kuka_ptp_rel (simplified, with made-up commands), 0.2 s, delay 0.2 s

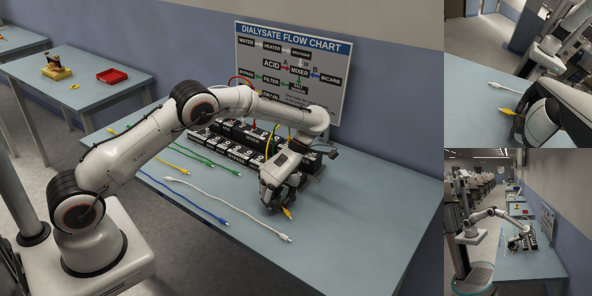R joints 7 57 63 -47 122 141, 610 -116 11, -2 -10 -99, -99 12 1, 0, tips 25 54 156, 26 77 159, 9 62 105, -14 57 94, -31 55 85. Torso joints 524. Base. Camera 18 -717 836, 44 69 -57, 82 -57 -5

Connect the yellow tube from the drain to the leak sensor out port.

PTP_REL {A1 0.05, A2 -1.30, A3 -0.27, A4 -1.59, A5 2.52, A6 -1.71}
SET_thumb({thumb_x 1.1, thumb_y 7.7, thumb_z -4.9})
SET_index({index_x 1.9, index_y -8.1, index_z -4.9})
SET_middle({middle_x 0.1, middle_y 0.0, middle_z -1.9})
SET_ring({ring_x 0.0, ring_y -0.8, ring_z -1.3})
SET_little({little_x 0.0, little_y 0.0, little_z -1.0})
